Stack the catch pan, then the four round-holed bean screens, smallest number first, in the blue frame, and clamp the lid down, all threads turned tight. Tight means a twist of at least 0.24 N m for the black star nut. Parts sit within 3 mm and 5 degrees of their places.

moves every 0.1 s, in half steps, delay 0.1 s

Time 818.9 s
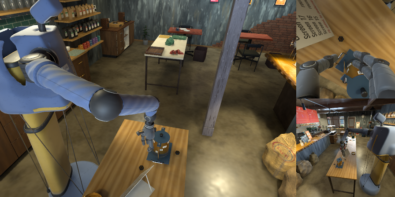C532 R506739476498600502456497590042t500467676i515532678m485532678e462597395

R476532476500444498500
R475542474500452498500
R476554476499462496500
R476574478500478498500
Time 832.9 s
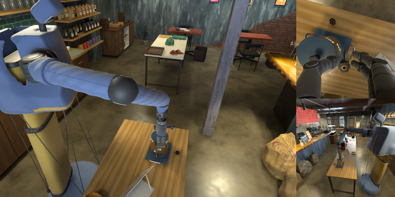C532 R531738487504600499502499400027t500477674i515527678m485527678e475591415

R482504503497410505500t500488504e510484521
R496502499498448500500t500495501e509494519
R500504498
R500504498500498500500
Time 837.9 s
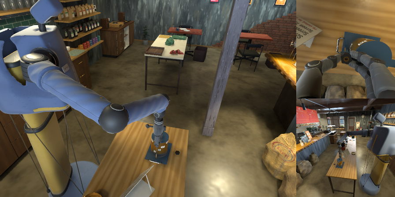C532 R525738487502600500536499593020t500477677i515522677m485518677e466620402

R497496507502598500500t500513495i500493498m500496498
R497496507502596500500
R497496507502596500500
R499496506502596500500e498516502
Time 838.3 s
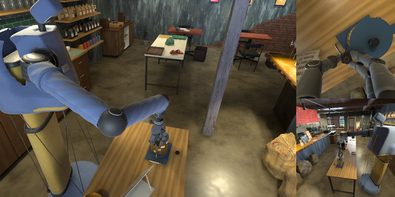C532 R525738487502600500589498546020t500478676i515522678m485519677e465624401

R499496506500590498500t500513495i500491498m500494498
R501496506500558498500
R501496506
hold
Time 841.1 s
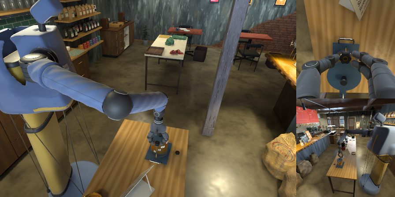C532 R525737488502600499402502520034t500471677i515528678m485528678e471603407

R498498500498398500500
R496498503498398500500e508470513
R496496503498398500500
R498494502498398500500
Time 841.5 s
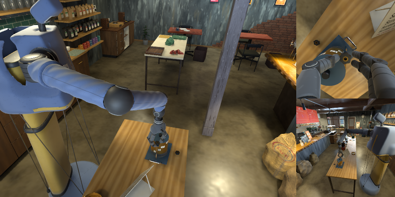C532 R525738488502600499415502448034t500471677i515528678m485528678e473598409

R498498500498400500500
R498496500498400500500e506472513
R498496502498400502500
R498496502498398502500
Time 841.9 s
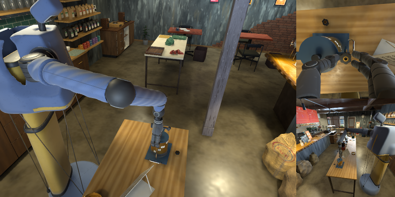C532 R525738488503600499474500404034t500471677i515528678m485528678e474592412

R496498503498398500500e507476517
R496496501498398500500
R496496501498402500500e508470521
R498496502500434500500
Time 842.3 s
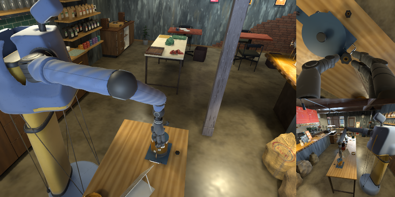C532 R525737488503600500555498417034t500471677i515528678m485528678e476583417

R498496502500474500500
hold
R498496500500500500500
hold
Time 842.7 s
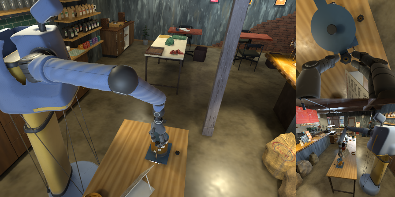C532 R525737488503600500571498430034t500471677i515528678m485528678e476582418

R496498503t500503500i500497500m500498500
R496500503t500506500i500495500m500495500
R498502500i500495500e499522492
R498500500500502500500t500505500i500495500m500495500e495528485
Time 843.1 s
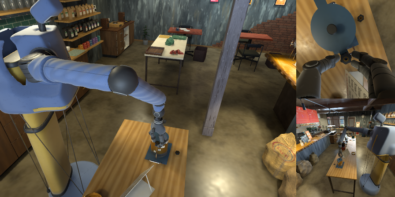C532 R525738488503600500571498430030t500473677i515526678m485526678e476582418

R498498500500506500500t500501500i500496500m500495500e495530485
R498498502500536500500t500506498i500496499m500497499
R498498502500574500500t500513495i500491497m500493497
R498498502502596500500t500517493i500489495m500491496
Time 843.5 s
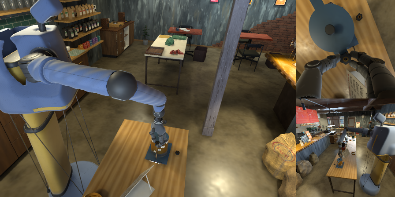C532 R525738488503600500557499418023t500476677i515522678m485521678e475589414

R498498500502600500500t500515494i500490496m500493497
R498496500502602498500t500515494i500489496m500493498
R498496500502602498500t500516494i500488496e492530487
R498496500502600500500t500517494m500493498
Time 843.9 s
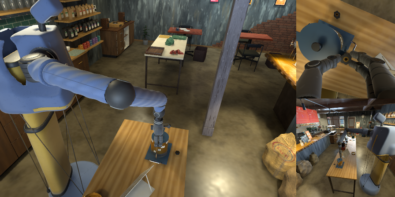C532 R525738488503600500485501401020t500477676i515521677m485519676e473596410

R498496500502600500500
R498496500502600500500
R496496501502600500500t500516494e494528491
R496496501502600500500t500515494i500489496m500494498
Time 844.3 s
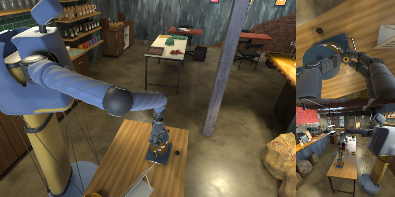C532 R525738488503600500428502430020t500477676i515521677m485519677e471601407

R496496501502602500500i500489497
R496496501502600500500t500515495i500490497e492530489
R496496501502594500500m500495499
R496496501500590500500e500510502
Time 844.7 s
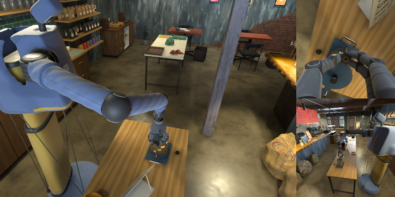C532 R525738488502600501400502506020t500477677i515521678m485519677e470608405

R494496501500592500500
R494496503502596500500t500513495i500491497m500495499e495518495
R494496501502600498500t500512495m500496498
R494496501502600498500t500511496i500492498m500497499e495522495
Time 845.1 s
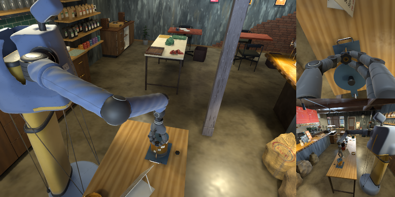C532 R525738487503600500428501569020t500477677i515521678m485519677e469611404

R494496503502600500500
R496496503502600500500i500492497m500496499
R497496505502600500500
R497496505502598500500e496524499
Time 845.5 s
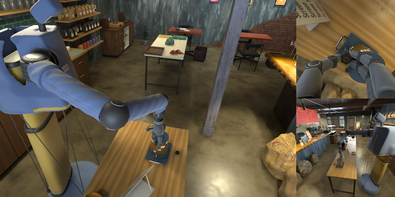C532 R525738487503600500485500599021t500477677i515522678m485520677e467614403

R497496505502596500500i500491497
R497496505502596500500e498516500
R497496505502596500500
R499496504502594500500
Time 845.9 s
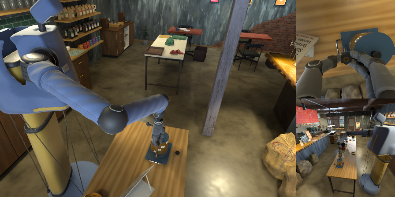C532 R525738487503600500555498584021t500477677i515522678m485520677e466618402

R499496504502596500500
R499496504502596500500e496522501
R499496504502594500500
R498496502500564498500
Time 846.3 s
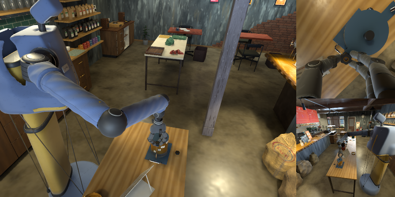C532 R525738487502600500596498528021t500477677i515522678m485520677e465623402

R500496502500526498500
hold
hold
R500494502t500507497i500494498m500498499e504484501
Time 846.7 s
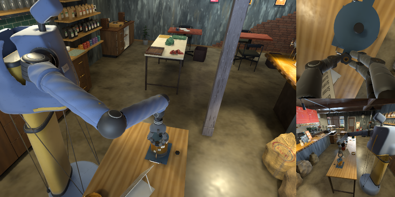C532 R525738487503600500600497499021t500477677i515522678m485520677e465625402

R500492502500498500500t500501500i500499500m500499500e507478503
R500492502500496500500t500499500i500501500m500501500e504482501
R498492502500488500500t500498500i500503500m500503500e504480501
R498494502500456500500t500497500i500504500m500504500e504480501
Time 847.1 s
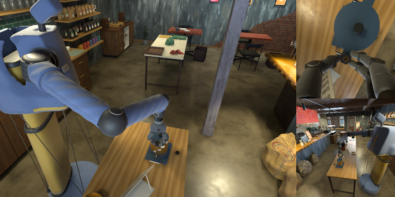C532 R525738487503600500600497501024t500475677i515523678m485520677e466620402

R498496502498422500500t500496499i500505500m500506500
R496498503498404500500t500496499m500506500e507484507
R496496503498400500500i500502500
R498494502498400500500t500499500m500502501e507476505
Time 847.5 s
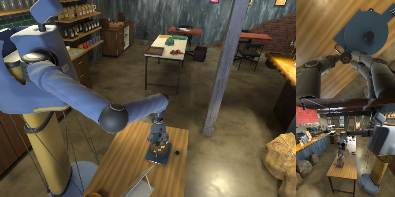C532 R525738487503600500588498547033t500471676i515527678m485526677e467617403

R496498501498400500500
R498496502498400500500
R498496502498400500500e508480509
R498496502498400500500
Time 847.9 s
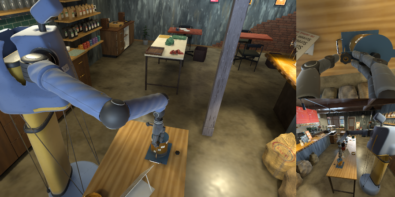C532 R525738487503600500533499595035t500470676i515528678m485528678e468612404

R498496502498400500500
R496498501496402501500e508478509
R498496500496406501500e508488511
R498496502498410500500
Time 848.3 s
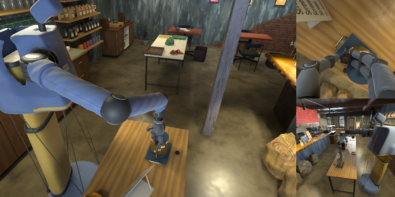C532 R525738487503600499452502588035t500470676i515528678m485528678e470607406

R498496502498410500500
R496500501498406500500
R497496505498402500500e508476511
R496496503498400500500
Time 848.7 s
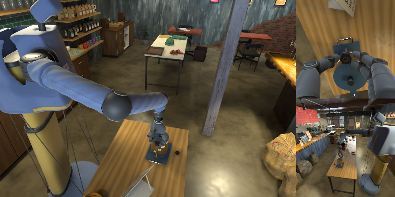C532 R525738487503600500407503537035t500470676i515528678m485528678e471603407

R498496502498400500500
R498496500496400501500
R498496500496402501500e509476515
R498496502498402500500
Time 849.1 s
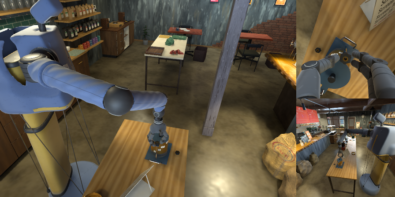C532 R525738488503600499404503472035t500470676i515528678m485528678e472599409

R496496503498400502500e509472517
R498496502498400502500
R498498502498402500500
R496498501498402500500e507476515
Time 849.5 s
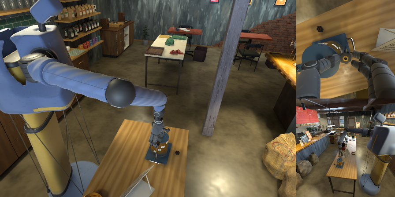C532 R525737488503600499448501415035t500470676i515528678m485528678e474592412

R498496500498400500500
R498496500498400500500
R496496501498400500500e508470521
R496496503498412500500
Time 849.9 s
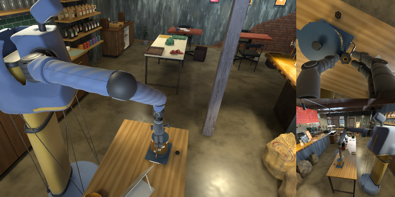C532 R525738487503600500528499404035t500470676i515528678m485528678e476584417

R499496504498450500500
R498496502500484500500
hold
hold
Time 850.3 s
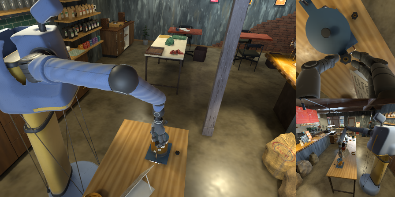C532 R525738488503600500557498418035t500470676i515528678m485528678e476582419

R498498502t500505500i500495500m500494500e502516500
R498500502500502500500e499522492
R498500502500504500500i500495500m500494500e498528490
R498498502500510500500t500505500i500495500m500495500e495528485
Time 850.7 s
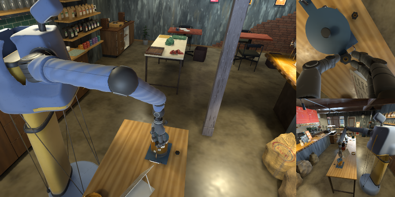C532 R525738488503600500556498417027t500474676i515524678m485523678e476584417

R496496503500544500500t500504499i500497499m500497499
R496496503502580500500t500510497i500494498m500492497
R498498502502596498500t500511496i500492497m500492497
R498498500502600498500t500512496i500491497m500492497
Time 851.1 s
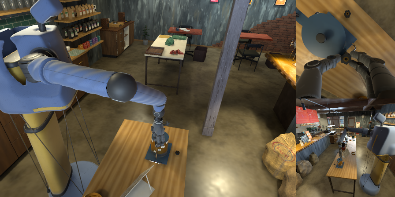C532 R525738488503600500528499404022t500476676i515522678m485520678e475589414

R498496500502600500500t500512495i500491496e493530485
R498496500502600500500t500514494i500490496m500492497
R498498500502600500500t500513495
R496496501502600498500t500513495
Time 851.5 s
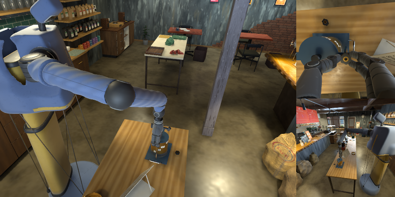C532 R525738488503600500456501410020t500477676i515521677m485519677e473595410

R496496501502600498500t500515494i500490496m500492497e494528489
R496496503502600500500i500489496
R496496503502600500500m500492497
R496496503502600498500t500516494
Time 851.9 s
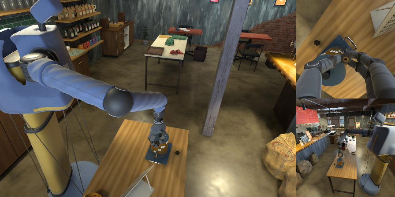C532 R525738488503600500406503465020t500477676i515521677m485518677e471602408

R496496503502600498500e492524489
R496496503504596499500
R496496503502590500500e497508496
R496496503502590500500
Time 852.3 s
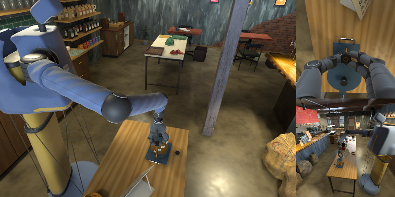C532 R525738488503600500407503537020t500477676i515520677m485518677e470607405

R496496503502596498500e495518495
R496496503502598498500
R496496503502600500500
R496496503502600500500e495526497
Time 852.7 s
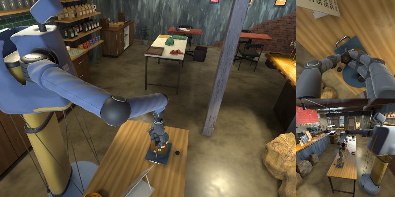C532 R525738487503600500452502588020t500477676i515521677m485518677e469610404

R497496505502600498500
R497496505502600498500
R499494504504600499500e493520493
R499496504504600499500
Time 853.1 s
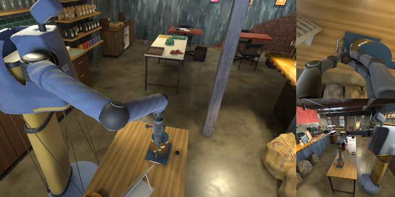C532 R525738487503600499525500597020t500477676i515521677m485519677e468616403

R499496504502600498500
R499494504502600498500e496522499
R499496504502600500500
R499496504504598499500
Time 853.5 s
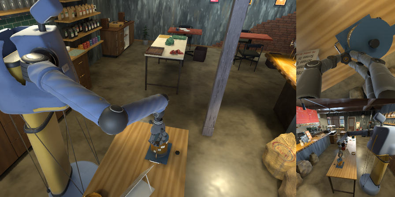C532 R525738487503600499584498554020t500477676i515521677m485519677e466620402

R499494504502588498500e493518495
R498494502502552498500
hold
R500494502500502500500
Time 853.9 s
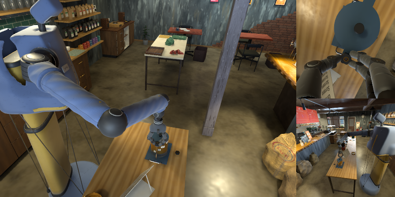C532 R525738488503600500600497498020t500477676i515521677m485519677e465623402

hold
hold
Rt500511496i500492498m500495499e502488500
R500492502500498498500t500503499i500498500m500498500
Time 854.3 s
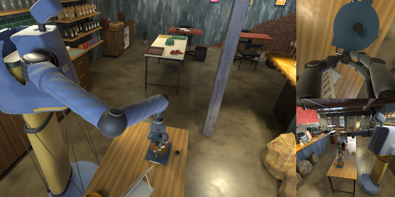C532 R525738488503600500600497497020t500477676i515521677m485519677e466623402

Rt500499500i500501500m500501500e504482501
R498492502500490500500t500498500i500502500m500502500e507480505
R498492502498456500500t500497500i500503500m500504500e507478505
R498496502498422500500i500504500m500504500e504478501
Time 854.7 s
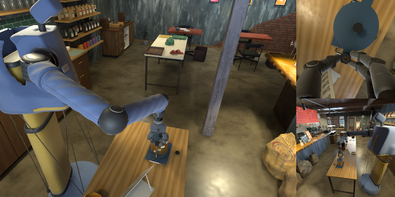C532 R525738488503600500600497500024t500474676i515522678m485520677e467619402

R498498502498406500500t500498499
R496496503498404500500t500500499
R496496503498404500500e505480503
R498496500498404500500t500501500
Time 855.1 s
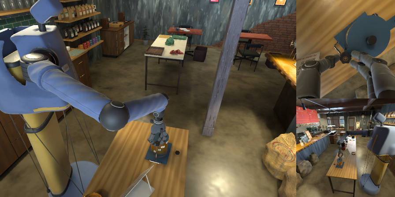C532 R525738488503600500574497567031t500472676i515526678m485524678e468613403

R498496502498404500500
R498498502498404502500m500502500e505482505
R498498502498402502500t500499501i500501500m500503500
R496496503498406500500
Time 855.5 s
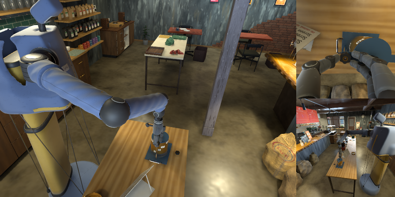C532 R525738488503600500521499598030t500472676i515526678m485524678e469610404

R496496501498410500500m500502500
R498496500498408500500
R498498500498406500500
R498496502498404500500
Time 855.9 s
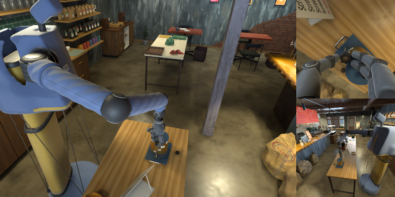C532 R525738487502600500453501588033t500471677i515527678m485527678e470606405

R499496504498402500500t500499500i500501500m500501500
R496498503498400500500e510478512
R496496503498398500500
R498494502498398500500e508474513
